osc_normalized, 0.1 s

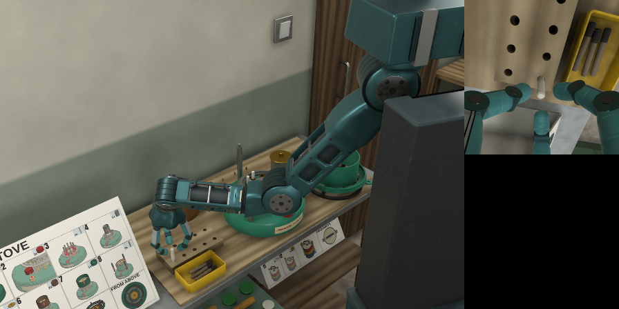R 314 438 101, 0 0 -100, -99 -10 0, 29, tips 0 -22 153, 20 12 152, -20 12 153. Base. Camera -667 501 1008, 82 -20 -54, -26 -97 -3

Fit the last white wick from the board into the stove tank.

[-0.003, 0.005, -0.025, 0.000, 0.000, 0.000, 0.87, 0.000, 0.022, 0.000, -0.020, -0.012, 0.001, 0.027, -0.012, 0.001, 0.000, 0.000, 0.000]
